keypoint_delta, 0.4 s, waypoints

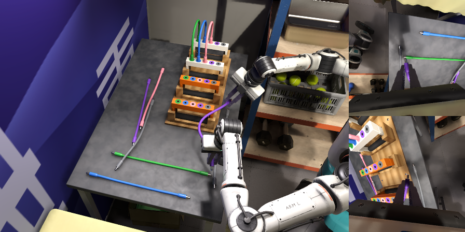R 231 998 909, -36 91 18, 67 39 -63, 13. L 141 1019 631, -11 98 17, -99 -11 0, 13. Base. Camera 1120, 0 77 64, 100 0 0

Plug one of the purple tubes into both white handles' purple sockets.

R507475551473470528440465537 L489471574494478556468477562 B500500500
